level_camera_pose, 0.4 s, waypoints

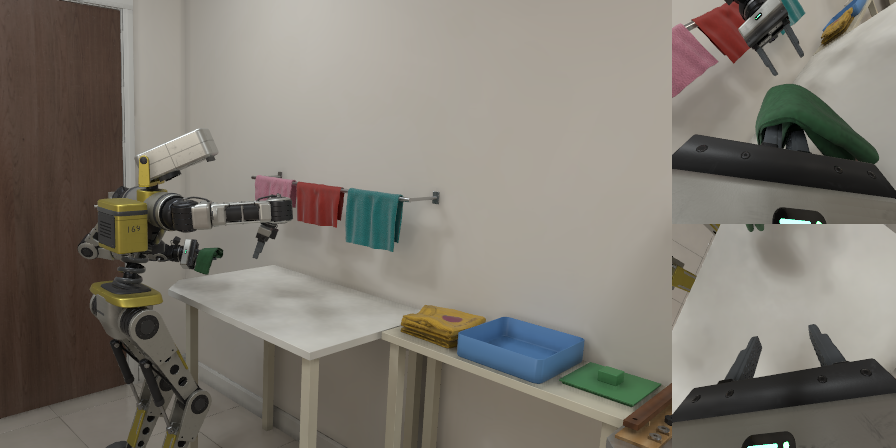R -284 485 2270, -32 94 13, 7 -12 99, 67. L -465 516 2318, 100 2 -6, -5 81 -58, 7. Base. Camera 649, 1 16 99, 100 -4 0
R429621818468594513507488599067 L384629830600502494495581442007 B500500500

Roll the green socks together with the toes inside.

R431623818475594524493473596063 L384629837600505508501581442004
